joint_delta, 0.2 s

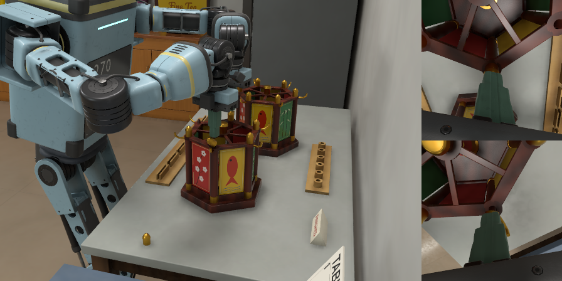R joints 86 30 -73 99 80 -102 -7, 460 -134 237, -1 0 -100, 95 -30 -1, 0. L joints 97 22 -86 95 87 -93 -34, 450 63 239, 1 1 -100, -95 30 0, 0. Torso joints 508. Base. Camera 765 -1131 690, -27 87 -42, 95 30 0

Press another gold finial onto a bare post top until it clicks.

R499500501498500502497500 L499499499498500501498501 B500500500
